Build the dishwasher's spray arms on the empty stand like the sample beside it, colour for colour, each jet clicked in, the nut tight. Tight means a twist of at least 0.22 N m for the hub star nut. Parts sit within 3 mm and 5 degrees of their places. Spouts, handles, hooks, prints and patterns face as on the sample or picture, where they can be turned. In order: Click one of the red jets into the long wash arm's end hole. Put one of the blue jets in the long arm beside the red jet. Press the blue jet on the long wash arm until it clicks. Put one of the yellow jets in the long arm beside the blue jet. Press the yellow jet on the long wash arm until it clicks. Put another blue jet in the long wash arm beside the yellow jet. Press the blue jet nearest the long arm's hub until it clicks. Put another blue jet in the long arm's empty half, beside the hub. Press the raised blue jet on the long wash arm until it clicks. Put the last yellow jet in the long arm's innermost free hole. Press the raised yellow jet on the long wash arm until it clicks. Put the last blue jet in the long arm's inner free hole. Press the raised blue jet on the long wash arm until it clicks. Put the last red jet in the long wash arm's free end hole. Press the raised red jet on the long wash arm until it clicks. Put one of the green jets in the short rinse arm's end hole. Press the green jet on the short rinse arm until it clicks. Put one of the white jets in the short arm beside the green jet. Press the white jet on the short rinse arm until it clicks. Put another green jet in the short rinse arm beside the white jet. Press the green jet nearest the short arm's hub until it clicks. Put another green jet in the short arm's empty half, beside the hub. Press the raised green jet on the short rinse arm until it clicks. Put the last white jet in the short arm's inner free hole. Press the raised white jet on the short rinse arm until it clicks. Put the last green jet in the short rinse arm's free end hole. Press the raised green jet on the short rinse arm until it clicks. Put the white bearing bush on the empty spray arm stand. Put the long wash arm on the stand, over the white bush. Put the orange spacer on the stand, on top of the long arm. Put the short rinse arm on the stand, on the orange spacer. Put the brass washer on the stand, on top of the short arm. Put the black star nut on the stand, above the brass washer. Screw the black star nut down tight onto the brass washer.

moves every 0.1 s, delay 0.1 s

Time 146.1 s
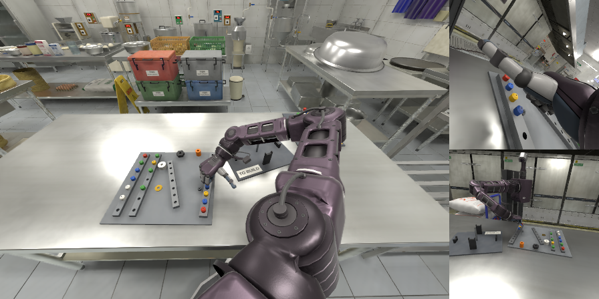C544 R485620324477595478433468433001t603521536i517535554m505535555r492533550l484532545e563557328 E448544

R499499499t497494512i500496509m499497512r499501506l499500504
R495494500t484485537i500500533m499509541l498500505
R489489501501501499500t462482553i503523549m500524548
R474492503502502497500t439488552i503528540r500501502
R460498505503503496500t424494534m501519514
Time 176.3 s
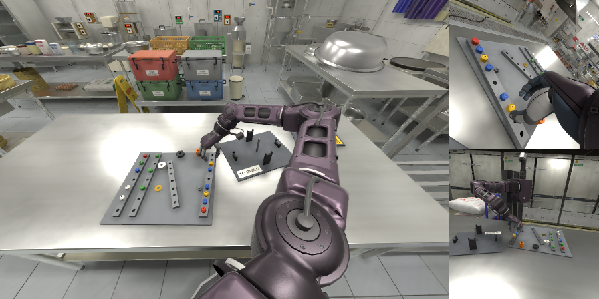C545 R485614354496600498409496459033t518511605i518557605m504556605r492533552l483532547e559556330 E448544

Rt508490499i500490497m500491496
Rt508492498i499491496m500491495
Rt508494498i499491496m500492495
Rt509498498i499491496m500492495
Rt508499498i499492495m500492494
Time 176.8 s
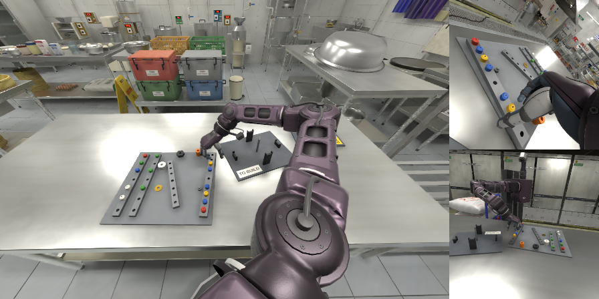C545 R485614354496600498409496459035t529494604i518542600m504542598r492532549l482532546e559556330 E448544

Rt509500498i499492495m501493494
Rt508500498i499493495m501493494
Rt508500498i499494495m500494493
Rt508501497m500494493
Rt520502492i500497494m500491486
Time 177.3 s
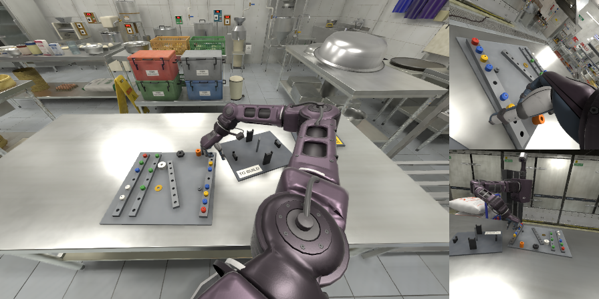C545 R485614354496600498409496459025t543493601i516530593m505531589r492532549l482532546e559556330 E448544

R500502499499499502500t520503490i500498494m500493486
R501505498498499505500t519503490i500498494m500496488
R501507498498500506500t518505488i500498494m500500492
R501508498497501506500t517505487i500498493m500501493
R501508497497500506500t516506486i500499494m500502494
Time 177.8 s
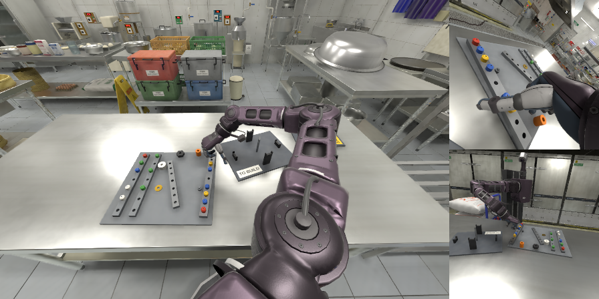C545 R485616354490599496410490459015t569497588i516526584m504523571r492532549l482532546e560556329 E448544

R501508498498500506500t514506485i500500494m500503494
R500507498497500506500t512506485i500500494m500503494
R500507498497500507500t511507484i500500494m500503495
R500508497497500507500t509507484i500501494m500504495
R501508497498500506500t508508484i500501494m500504495
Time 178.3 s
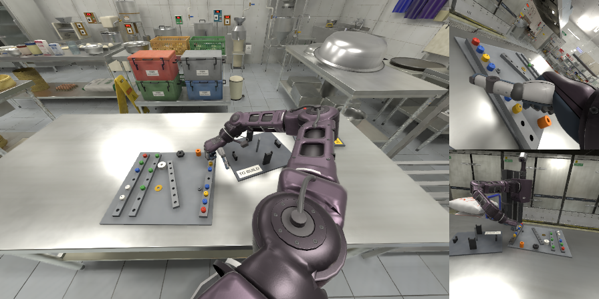C545 R485620353479597490411477460007t592507565i516525573m504527561r492532549l482532546e560557329 E448544

R501507498498500505500t507508483i500502494m500504495
R501505499498500504500t506509482i500502494m500504496
R500503499499500503500i500502494
Ri500503495
Ri501503495
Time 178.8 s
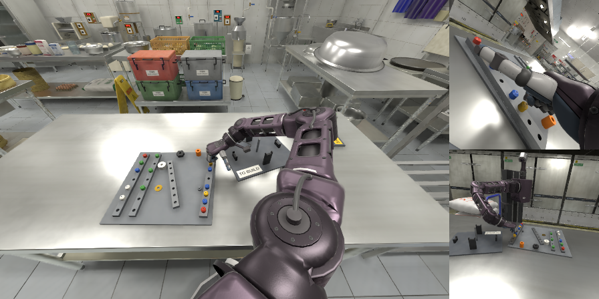C545 R485623352470595487414467461000t603519539i516527564m504533554r492532549l482532546e559558329 E448544

Ri501503495
Ri501503496
Ri500504496
R500503499i500501499l501500500
R500510499i500501499
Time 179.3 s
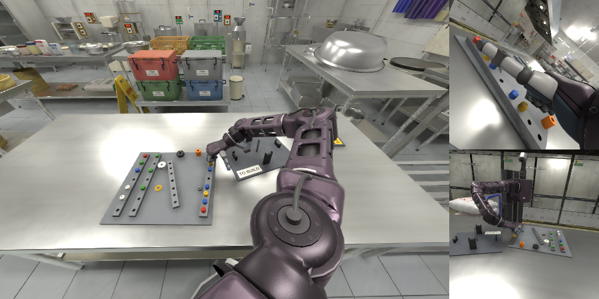C545 R485623352470594487414467461000t603521537i517532556m504534554r492532549l482532546e559558329 E448544

R500513499i500501499
R499510499i500501499l501501500
R500507499i500501499
R501505499i500501499l501501500
R501505500l501500500
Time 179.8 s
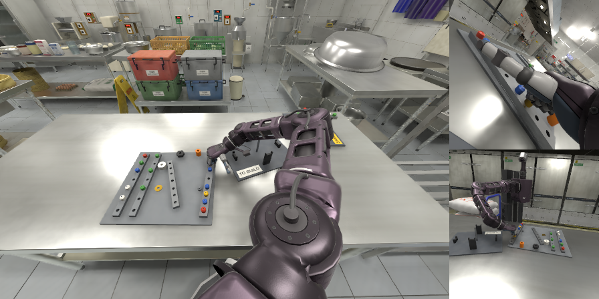C545 R485628352470594487414467461001t603521537i517534555m504534553r492532549l484532546e557560330 E448544

R500506500
R500507500l501500500
R500507500
R501508500
Rl501501500
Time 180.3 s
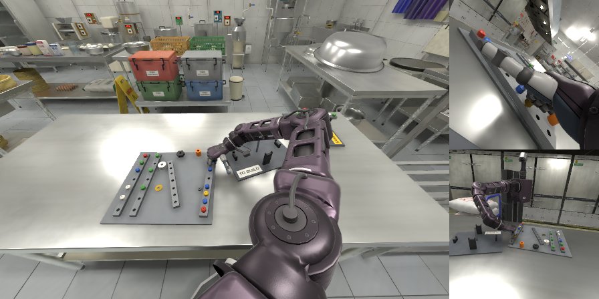C544 R485629353469594487414467461002t603521537i517535554m504535553r492532549l484533546e557560331 E448544

hold
Rr499499500
Rl501500500
R500504499
R499496499
R499485499m500499500
R498473499m500500499
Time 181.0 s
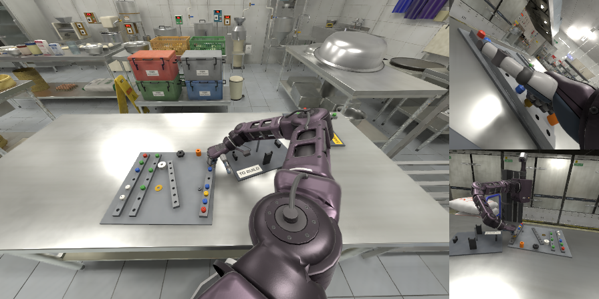C545 R485627352470594487414467461001t603521537i517535554m504534554r493532549l484533546e558560330 E448544

R499474498m500501500
R500486498
hold
hold
hold
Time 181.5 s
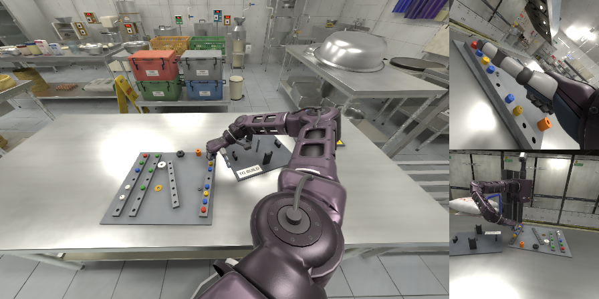C545 R485620352470594487414467461002t603521537i517535554m504535554r493532549l484533546e561558329 E448544

R495494498500500499500t491488525i500496521m500499527r499501506l498500504
R488489498500501498500t473480547i501509544m501523552
R473491497501502497500t449480556i503526548
R459497496501503496500t429490545
R449501496502503495500t433500524
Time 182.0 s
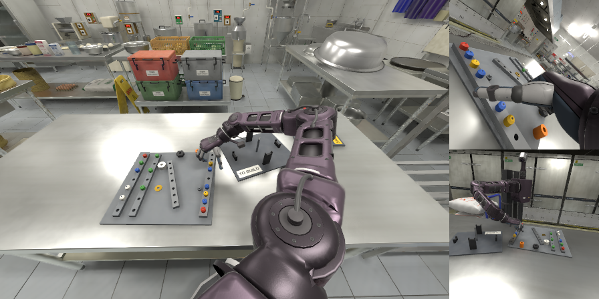C545 R478617352473596488412471462038t568499589i519548601m505553604r492533555l482533550e559558330 E448544

R445502496502503495500t457503508
R444501495502504495500t481507501i500501500m500501500e458498516
R445502494502504495500t494507499
R445501495503504495500t498509500
R445502495502504495500t500511500
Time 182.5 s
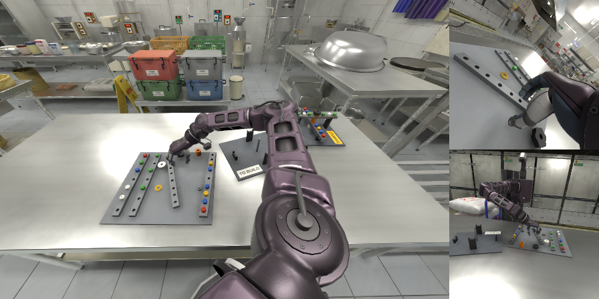C545 R449618349482598492408480467039t513506605i520558605m505558606r492533555l482533550e538558338 E448544

R445502495502504495500t500513500
R445502494502503494500t500506499i500497500m500497499
R445502494503503494500t502521495i499489497m499490496r500501498l500500499e442496495
R448502495503503495500t500507499i500498500m500498499r500501500l500501500e443498491
R456504496502503496500t501517496i499494498m500494498r500500498l500500499e450500488
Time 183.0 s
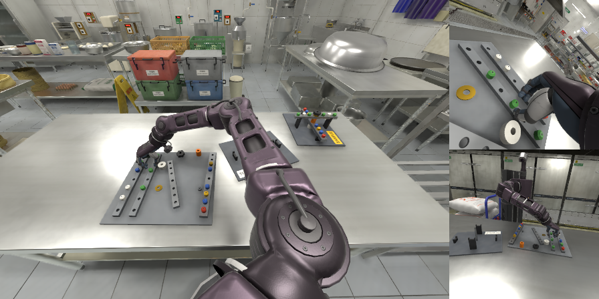C545 R421619347492600497404492472014t513525603i519552604m505552603r492534554l482533549e509557339 E448544

R466507496501503497500t499493502i501507501m501506502r500500501l500500501
R481510497i501506501
R493512498501501500500m500506502
R499507500i500502501
hold
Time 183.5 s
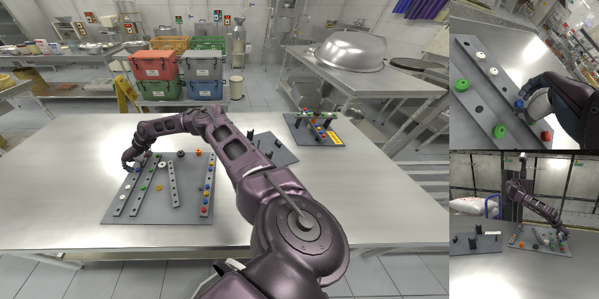C545 R409624346496600498403496475024t513521604i520558605m506557605r492534555l482533550e492559334 E448544

hold
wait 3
R501499498
hold
hold
hold
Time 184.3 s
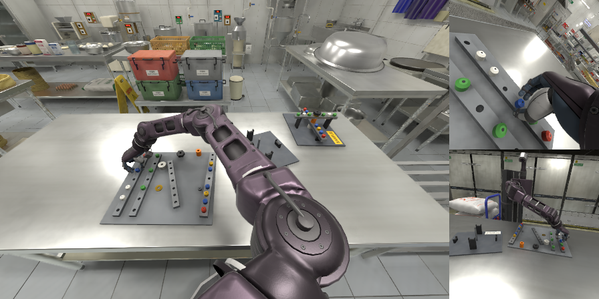C545 R409624346496600499403495475025t512520604i520558606m505558605r492534555l482533550e492559334 E448544

Rt500505500i500494500m500495500
hold
Rt500505500i500494500m500495500
Rt500504500i500494500m500495500
Rt500504500i500494500m500495500
Rt500499500i500494500m500494500
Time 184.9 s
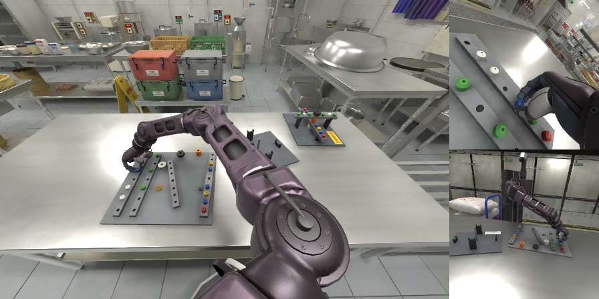C545 R409624346496600499403495475013t513526605i520550606m505552606r492534555l482533550e492559334 E448544

Rt500505499i499497499m500497499
Rt501514495i499494497m500494496r500500498l501500498
Rt503523491i498491495m499491494
Rt503524490i498489495m499490494r500500497
Rm499488495l501500498
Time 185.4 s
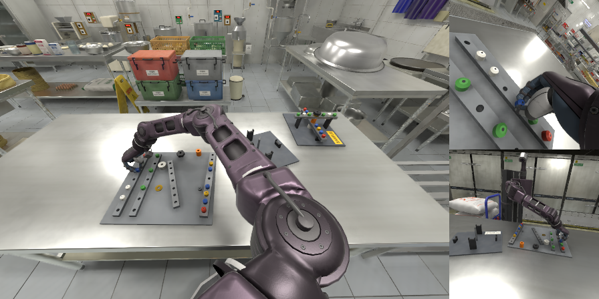C545 R409624346496600499403495475008t513528604i520548605m505550605r492534554l482533549e492559334 E448544

R500499499t502519493i498491497m500490496r500500498
R501495499t501515495i498492497m500492496r500500498l500500498
R502490499m500491496r500500498l500500498
R509486500r500500498
R520485503r500500498l500500498
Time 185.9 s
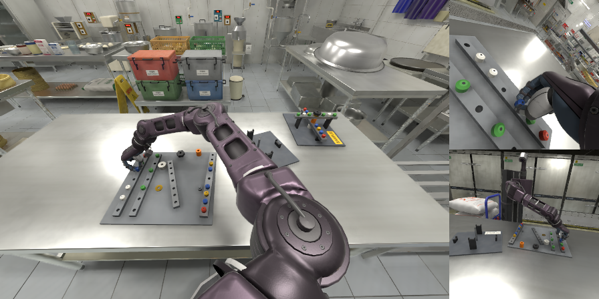C545 R409622346496600499403495475009t513527604i520548605m505550605r492534551l482533546e492558334 E448544

R533487505
R546492507i498493497m499492496r500501498l500501498
R553495509t502517494i498492497m499491496
R554497509t502520493i498491497m499490496
R554499509t502522491i498490496m500489495r500501499l500501499
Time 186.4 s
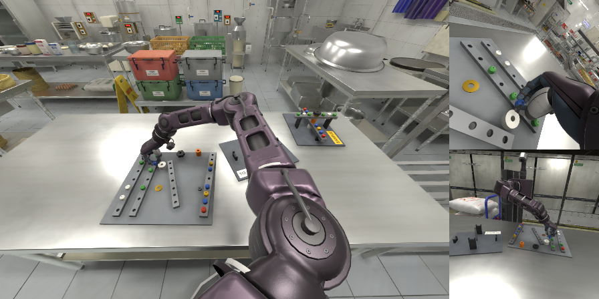C545 R431617350495600499403495476009t513527604i520548605m505550605r492535548l482534543e512553339 E448544

R554500509t502522491i498489496
R554500509m499488494
R554499509r499501499
R555499510
R555500510
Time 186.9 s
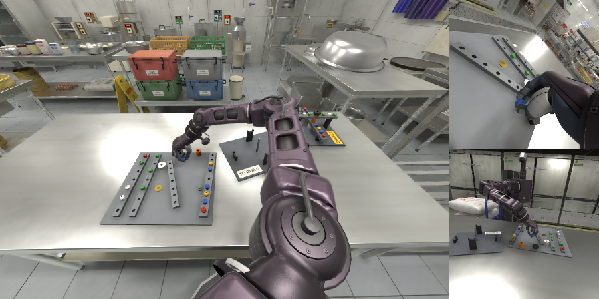C545 R459617356495600499403495476007t513529604i520547605m504550605r492536547l482535543e538555338 E448544

R552500509
R548500508e531498487
R538500506t501518493i498492496m501489495
R525500504t500514495i498493497m501491496
R513500502
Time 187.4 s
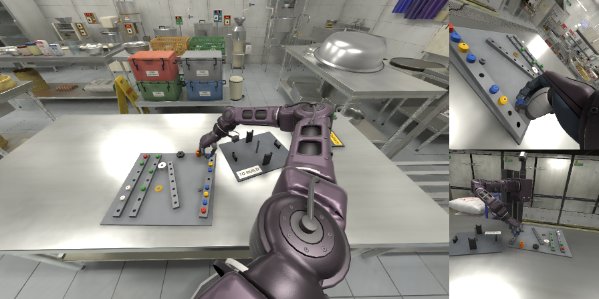C545 R483618361495600499403495475007t513529604i520547605m504550605r491536547l482535543e556556331 E448544

hold
hold
R499499499
hold
R499503499
R498509499
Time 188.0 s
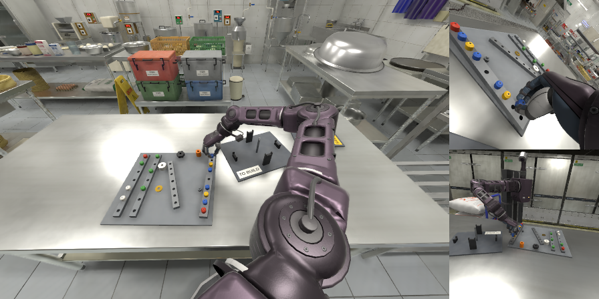C545 R486618361496600498403495475008t513528604i520547605m504550605r491536547l482535543e558556330 E448544

R498512499
R499512500
R500510500
R500509499t500516494
R500509499t500518493i498492497m500489495
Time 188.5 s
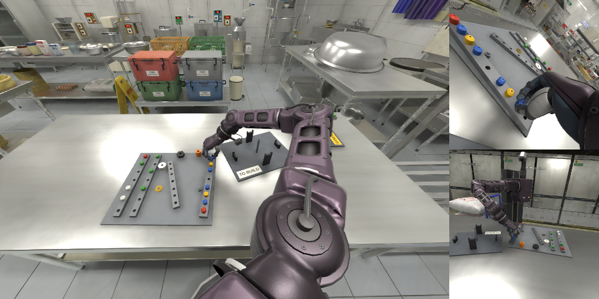C544 R485623362495600498403495476008t513528604i520547605m504550605r491536547l482535543e557557331 E448544

Rt501521492i498491497m500489495
R500505500t501521491i498490496m500488494
R500501500
R500500500
hold
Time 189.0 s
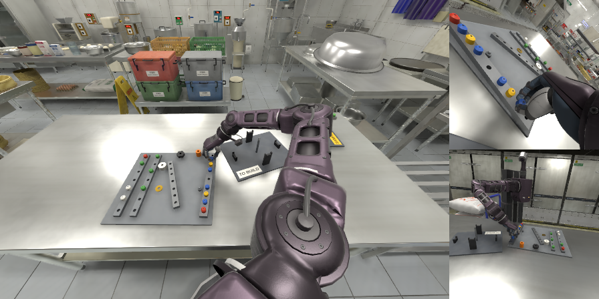C544 R485623362495600499403495476007t513529604i520547605m504550605r491536547l482535543e557557331 E448544

hold
R499500499t500511496i498495498m500493497
Rt501500500i500500501m500499500
R499499499t500498500i500502500m500502500
R500497499t500496500i500504500m500504500
R500492499t500491500i500513499m500510500r500500501l500500501
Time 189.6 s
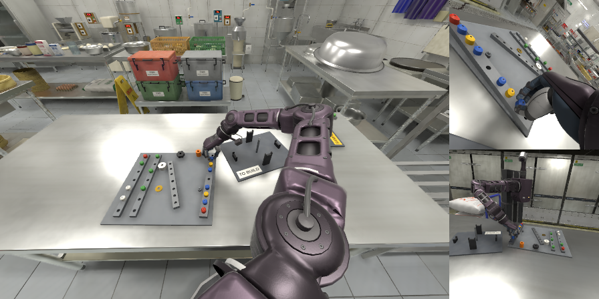C545 R485623361496600498403495475011t513527604i521548606m504552605r491536547l482535543e557557331 E448544

R500485499t500490500i500514499m501511499r501497503l500499504
R499481499t500494501i500509500m501506500r500498505l500499503
R499481499r500499503l501499505
R499488499r500500502
Rr500501503l501499503
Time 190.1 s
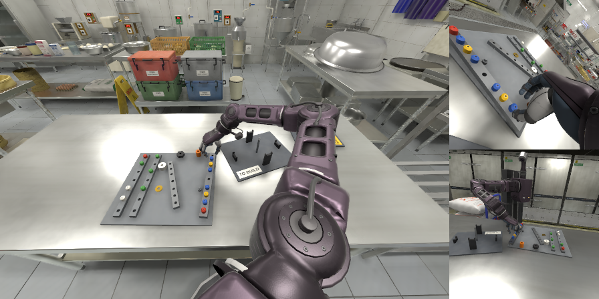C545 R485615361496600499403495475031t513518605i520561605m505561605r491534551l482533547e559556330 E448544

Rl500499502
Rr500500503l500500501
Rl500500501
Rm501500500
hold
R499500499
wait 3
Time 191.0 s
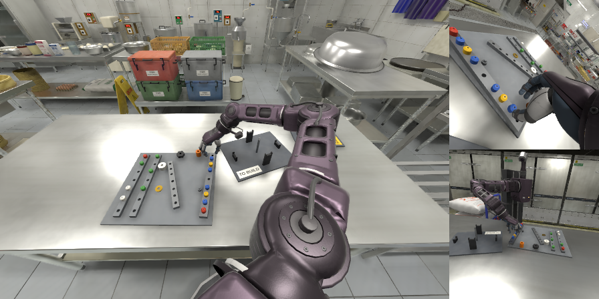C545 R485615361496600498403495475031t513518605i520561605m506561605r492534555l482533550e559556330 E448544

Rt508487500i498496501m497495501r500499496l501499497
Rt508482501i498490498m498491497
Rt508484500i499490498m499491497r500499496l500499497
Rt508488499i500490497m500491496r500498497l500500498
Rt508491498i500491497m500491496
Rt508493498i499491496m500491495
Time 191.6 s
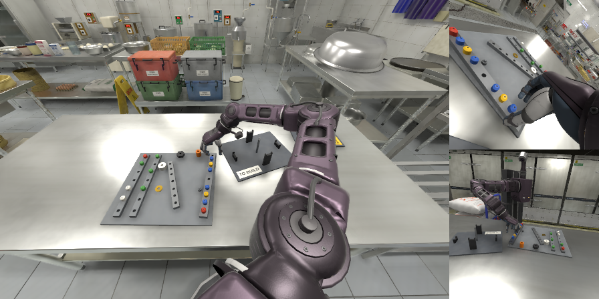C545 R485615361496600498403495475038t522500605i519550604m504551603r492533551l482532547e559556330 E448544

Rt508496498i499491496m501492495
Rt509498498i499491495m501492494
Rt508499498i499492495m500492494
Rt508500498i498492495m500493494
Rt508500498i498493494m499493494
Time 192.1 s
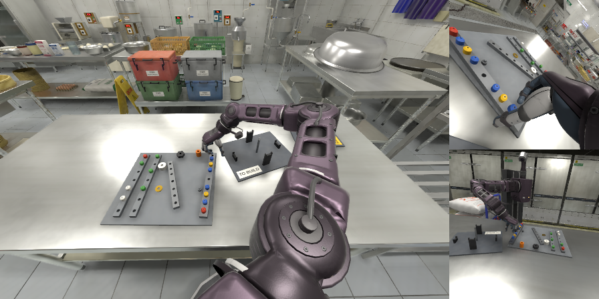C545 R485615361496600498403495475031t536493602i518536597m505538594r492531550l482532546e559556330 E448544

Rt508500498i498494494m500494493
R499500499t519502492i500494492m500488484
R500503499500499502500t520503491i500496493m501491485
R500505498499500505500t519503491i500497493m501494487
R501507498499500506500t516503490i500498493m500499491
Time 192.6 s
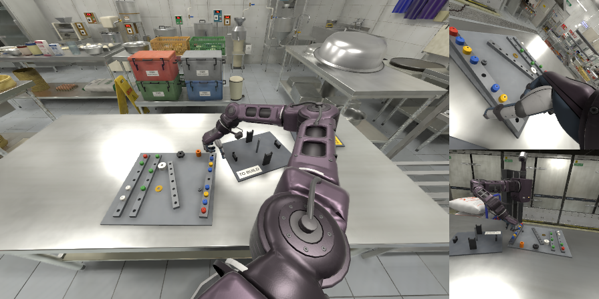C545 R485615361495600498403494475018t556494595i516526586m504524577r492531550l482532546e559556330 E448544

R501507498499500506500t517505488i500499494m500501493
R501507498498500507500t516505487i500500494m500502494
R500507498498500507500t514505487i500500494m500503494
R501508497499500507500t513506486i500500494m500503494
R500508497499500507500t512507485i500501494m500503495
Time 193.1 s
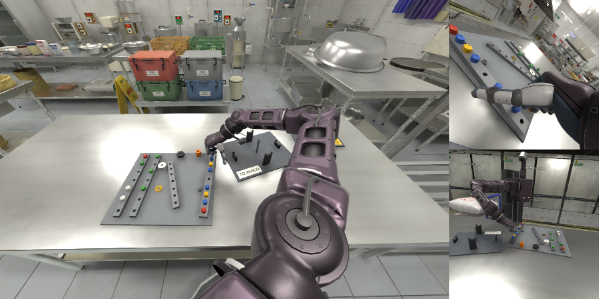C545 R485619361483598495405482476011t582501578i516525576m505525565r492531550l482532546e560557329 E448544

R501508498498500506500t511508484i500501494m500504495
R500507498498500506500t510509482i500501494m500504495
R500506498499500506500t508509481i500502494m500504495
R500505498499500505500t507510479i500502494m500504495
R500503499i501503495
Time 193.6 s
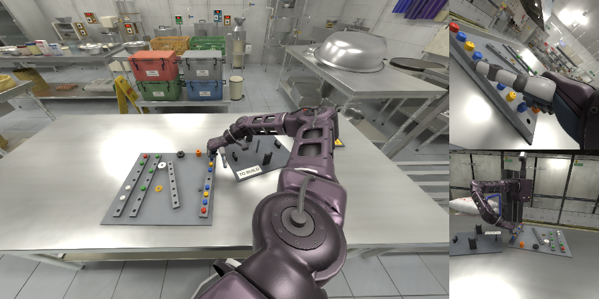C545 R485623360471595492408470476003t599513552i516526566m505531556r492531549l482532546e560558329 E448544

R500501499500500501500t502504491i501503495m500502499
Ri501503495
Ri500503495
R499500499i500501499l501500500
R499505500i500501499
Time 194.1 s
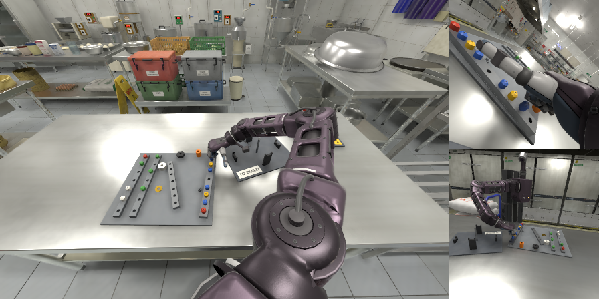C545 R485624360469595492408467476000t603520537i517531558m505534554r492531549l482532546e559558329 E448544

R500510500i500501499l501500500
R500510500l501500500
R500507499i500501499
R500506499i500501499l501501500
R501506499
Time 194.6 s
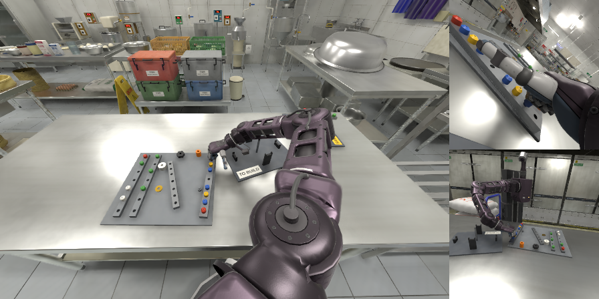C545 R485628360468595492409467476001t603520537i517533556m505534554r492531549l483532546e558560330 E448544

R501508499i500501499l501501500
R501510500
R501511500i500501499l501500500
R501512500
Rl501500500
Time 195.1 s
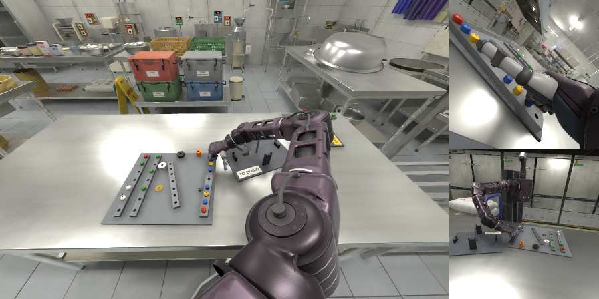C544 R485629361467594492409467476002t603520537i517534555m505535553r492532549l484533546e558561331 E448544

Ri500501499
hold
hold
R499500499
R499491499m500499500
R498479499
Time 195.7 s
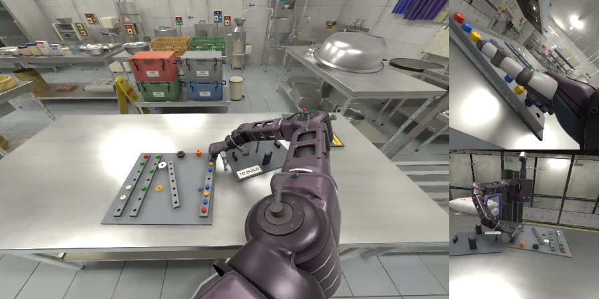C544 R486630360468595492409467476002t603520537i517535554m505535554r492532549l484533546e558561330 E448544

R499471498
R499479498
hold
hold
hold
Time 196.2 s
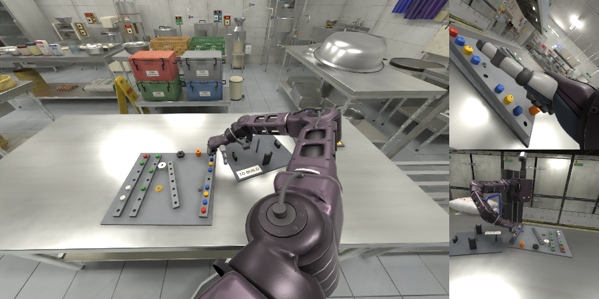C544 R485621360469595492408468476002t603520537i517535553m505534553r492532549l484533546e561558329 E448544

R495494499500502499500t497494513i500496510m500497513r499502506l499500503
R489488500500504499500t483484536i500500533m500510542l498500504
R474491501500507497500t462480553i503523550m501525550
R459498503499511496500t438484552i504528540
R449501504499514495500t424496534l500500501
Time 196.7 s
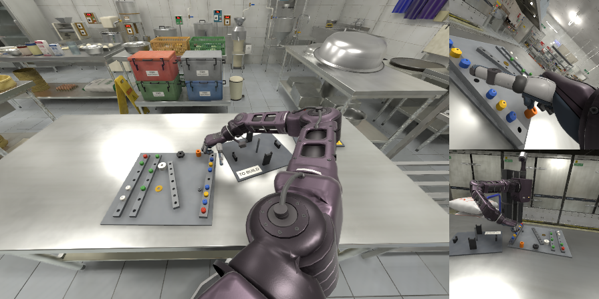C544 R480618360470595494406470482019t588505570i517534587m504539592r491534555l482533549e560558329 E448544

R445502504499515494500m500506502
R445502504499516494500t470507503
R444502504500516494500t491509500
R444501504500516494500t498510500
R444501504500517494500t499512500
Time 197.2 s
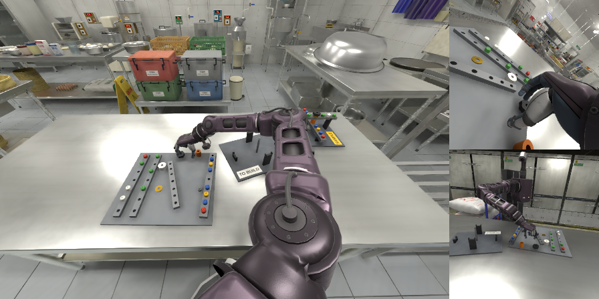C545 R452619363480598498402480508041t513504605i520558606m505558605r491534555l482533550e542562336 E448544

R444502505500517494500t500512500
R445502505500516494500t500506499i500497499m500498499
R445503505500516494500t502520495i499490497m500491497r500500498l500500498
R447503504500516494500t500506499i500497500m500498500r501500500l500500499
R455505503500514495500t501516496i499494499m500494499r500500498l500500498e444501488
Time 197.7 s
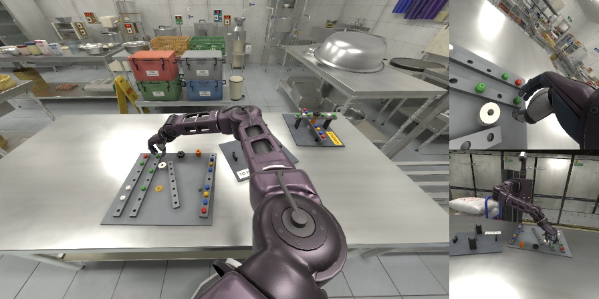C545 R424620365490600501407491536022t513520604i520555604m505555604r491534555l482533550e512563339 E448544

R465507503500511496500t499494502i500506501m500506502r500500501l500500501e453502486
R480510502501507498500
R492512500501503499500
R499507500
hold
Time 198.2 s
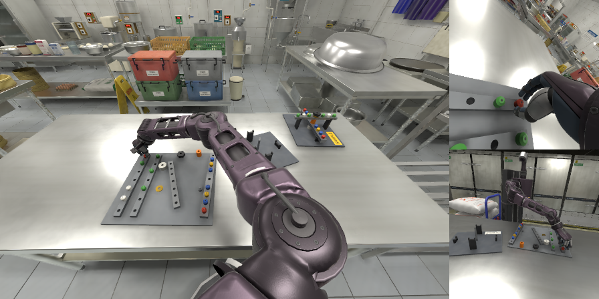C545 R409625367496600502414496551022t513522604i519557605m505557605r492534555l482533550e492565333 E448544

R501500499
hold
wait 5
Rt500506500i500497500m500495500
hold
Ri500497500m500495500
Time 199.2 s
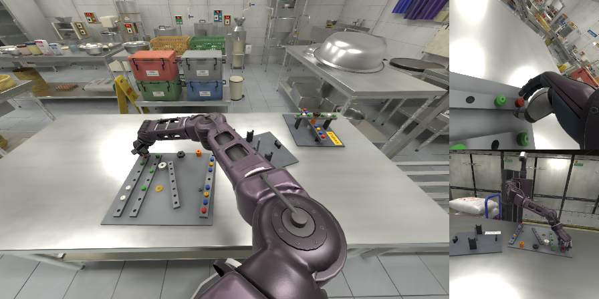C545 R408625367497600502414496551023t513522604i520557605m505557605r492534555l482533550e492565333 E448544

Rt500504500i500497500m500495500
Rt500504500i500497500m500495500
Rt500500501i500496500m500499500
Rt500499500
Ri500496500
